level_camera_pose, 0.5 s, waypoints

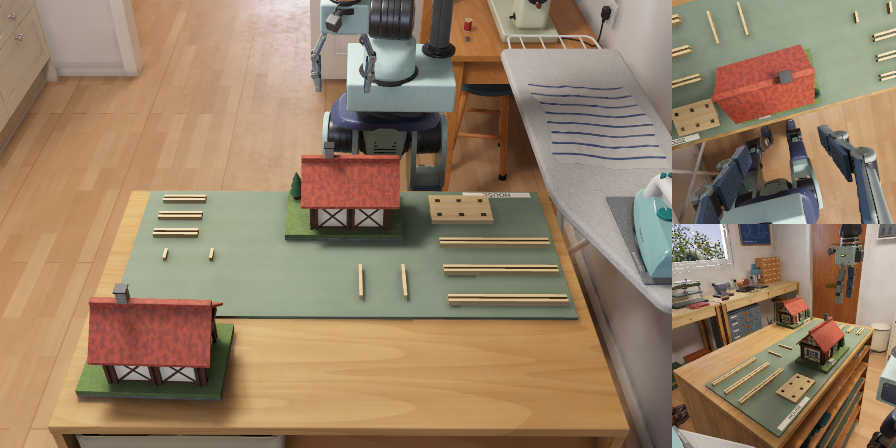R 13 755 1319, -2 100 -3, -100 -2 1, 90. Base. Camera 1069, 0 66 75, 100 0 0
R503689580498600497400498501090 B500500500

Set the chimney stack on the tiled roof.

done
